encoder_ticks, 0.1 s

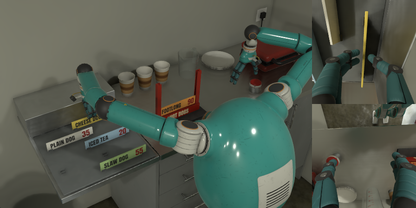R joints 90 102 -53 126 116 -98 -40, 327 -329 187, 0 0 -100, 0 100 0, 126, tips 0 -75 146, 12 74 147, -12 74 147. L joints 97 62 -82 54 -80 88 12, 602 388 71, 0 1 -100, 100 0 0, 19, tips 0 18 145, 12 -18 147, -12 -18 146. Torso joints 467. Base. Camera -778 888 1199, 68 -43 -60, -53 -85 0
3072,3206,1445,3478,3367,931,1592,126,0,-75,146,12,74,147,-12,74,147,3151,2749,1116,2657,1140,3051,2188,19,0,18,145,12,-18,147,-12,-18,146,467,0,0,2048

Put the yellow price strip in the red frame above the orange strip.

3073,3207,1446,3479,3368,930,1592,126,0,-75,146,12,74,147,-12,74,147,3129,2736,1115,2681,1136,3024,2212,20,0,20,146,12,-18,147,-12,-17,146,467,0,0,2048
